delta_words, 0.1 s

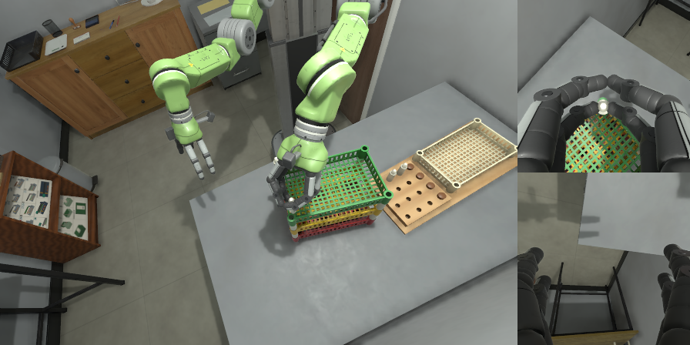R -307 575 397, -12 96 -27, 63 -13 -77, 126, tips 18 -74 147, 18 74 147, -18 74 147, -18 -74 147. L -23 480 197, -34 77 -54, -85 0 52, 0, tips 18 10 143, 18 -4 142, -18 -12 146, -18 12 146. Base. Camera 807, -16 86 49, 98 18 0

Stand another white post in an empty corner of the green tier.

R down 1 tipaway 0i500500500m500500500 L left 5 down 14 near 9 tipaway 0 open 9t500502501i500495502m500508496r500492496 B500500500
